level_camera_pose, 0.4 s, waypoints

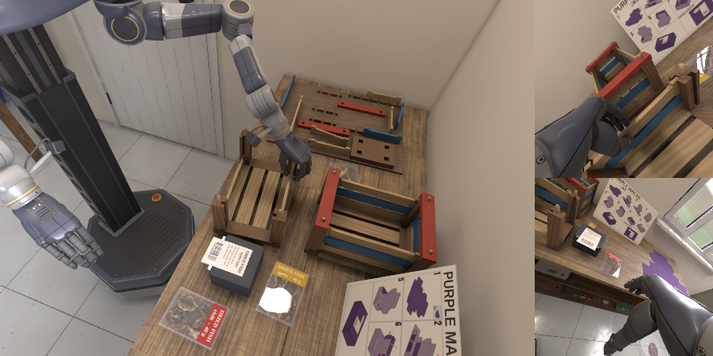R -376 632 306, 0 100 0, 82 0 -57, 96, tips 15 -12 123, 21 106 124, 4 106 125, -13 107 122, -28 104 102. L 115 685 559, 0 100 -2, -90 1 43, 16, tips 15 -32 125, 21 -62 125, 4 -62 126, -12 -62 121, -28 -64 110. Base. Camera 826, 5 78 62, 100 -6 0
R406658327500600500582500443096t500500500i500500500m500500500r500500500l500500500 L529671390500600498410501543016t500500500i500500500m500500500r500500500l500500500 B500500500

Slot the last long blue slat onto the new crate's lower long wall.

L529662391500600498410501543015i501501500l500499500
